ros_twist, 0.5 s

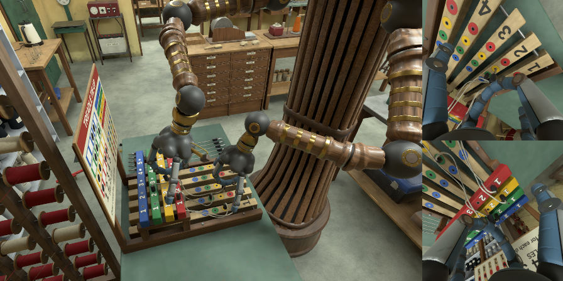R 821 -64 248, 33 -16 -93, 83 -41 37, 0, tips 0 -6 165, 116 0 177, 0 8 166, -115 0 177. L 631 32 128, 32 -16 -93, -84 41 -36, 0, tips 0 7 165, 116 0 177, 1 -8 165, -115 0 177. Base. Camera 1078 470 853, -51 -58 -63, -75 66 -1

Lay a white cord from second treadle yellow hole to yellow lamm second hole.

right_twist: {linear: {x: -0.001, y: 0.002, z: -0.001}, angular: {x: -0.01, y: -0.01, z: 0.01}}
right_gripper: {position: 0.000}
right_thumb: {thumb_x: 0.000, thumb_y: 0.000, thumb_z: 0.000}
right_index: {index_x: 0.000, index_y: 0.000, index_z: 0.000}
right_middle: {middle_x: 0.000, middle_y: 0.000, middle_z: 0.000}
right_ring: {ring_x: 0.000, ring_y: 0.000, ring_z: 0.000}
left_twist: {linear: {x: 0.004, y: -0.002, z: -0.002}, angular: {x: 0.00, y: -0.01, z: 0.01}}
left_gripper: {position: 0.000}
left_thumb: {thumb_x: 0.000, thumb_y: 0.000, thumb_z: 0.000}
left_index: {index_x: 0.000, index_y: 0.000, index_z: 0.000}
left_middle: {middle_x: 0.000, middle_y: 0.000, middle_z: 0.000}
left_ring: {ring_x: 0.000, ring_y: 0.000, ring_z: 0.000}
cmd_vel: {linear: {x: 0.000, y: 0.000}, angular: {z: 0.000}}
